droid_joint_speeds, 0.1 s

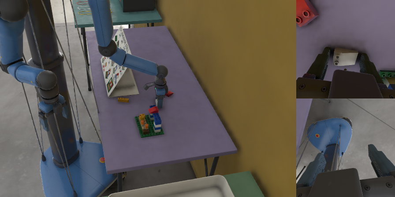R joints 6 -32 143 0 -111 -6, 229 -231 1024, 0 0 -100, 0 -100 0, 94. L joints 36 -2 74 -1 -71 8, 334 403 775, 0 1 -100, 70 -72 -1, 65. Torso joints 833. Base. Camera 1092 -748 1969, -45 62 -65, 79 62 4

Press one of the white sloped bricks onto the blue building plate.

[-0.01, 0.00, 0.00, 0.00, 0.00, 0.01, 0.00, 0.00, 0.00, -0.01, 0.00, 0.01, 0.00, 0.31, 0.000, 0.000, 0.000, 0.00]
